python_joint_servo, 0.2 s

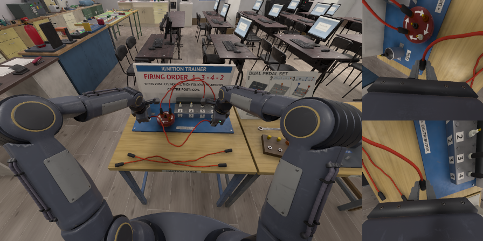R joints -18 37 -8 81 -13 52 111, 579 -120 942, 23 12 -97, 97 -9 22, 16. L joints 12 29 18 91 -41 44 130, 582 240 941, 40 -1 -92, -88 -28 -38, 16. Torso joints 454. Base. Head 5 45. Camera 54 7 1470, 70 6 -71, 8 -100 0
right.servo_j([-0.310, 0.641, -0.139, 1.419, -0.230, 0.914, 1.935])
right.gripper.move(0.016)
left.servo_j([0.207, 0.503, 0.319, 1.592, -0.721, 0.767, 2.276])
left.gripper.move(0.016)
torso.move(0.454)
base.move(0.000, 0.000, 0.000)
head.move(0.084, 0.784)

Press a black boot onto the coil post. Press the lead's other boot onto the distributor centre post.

right.servo_j([-0.309, 0.656, -0.103, 1.407, -0.145, 0.853, 1.991])
right.gripper.move(0.000)
left.servo_j([0.271, 0.497, 0.341, 1.555, -0.633, 0.701, 2.294])
left.gripper.move(0.000)
